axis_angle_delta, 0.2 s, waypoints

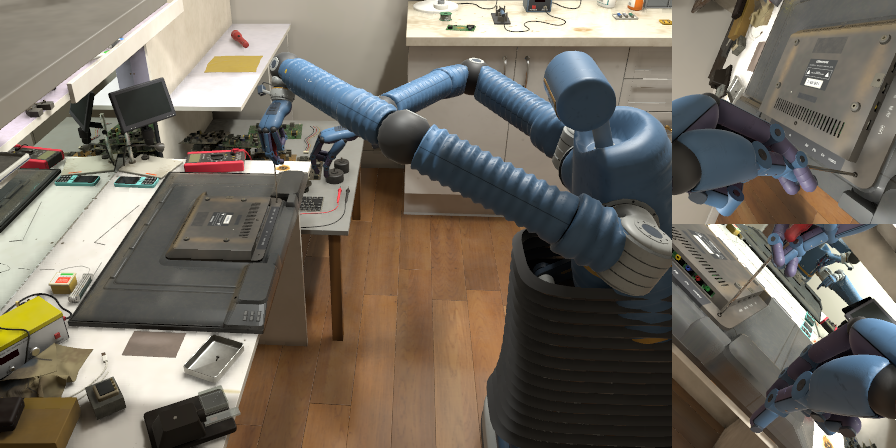R 772 -268 87, 34 5 -94, 93 13 35, 1, tips 16 30 144, 15 57 142, 6 35 83, -9 31 70. L 876 -177 169, -16 5 -99, -39 -92 1, 0, tips 17 -52 142, 24 -37 140, 6 -47 143, -9 -36 58. Camera 533 1428 952, 10 -85 -52, -99 -10 -3

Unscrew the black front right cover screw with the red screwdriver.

right position: 0.0 -0.1 -0.1; rotation: 0.26 0.95 0.19 0.1; gripper: 0.2; thumb: -0.1 -0.4 -0.1; index: 0.0 0.0 0.0; middle: 0.0 0.0 0.0; ring: 0.0 0.0 -0.1
left position: -0.1 0.0 -0.3; rotation: 0.11 0.29 0.95 1.9; thumb: 0.2 -2.3 -0.8; index: -0.6 1.0 -0.5; middle: -0.1 2.0 -1.1; ring: 0.0 0.0 0.1
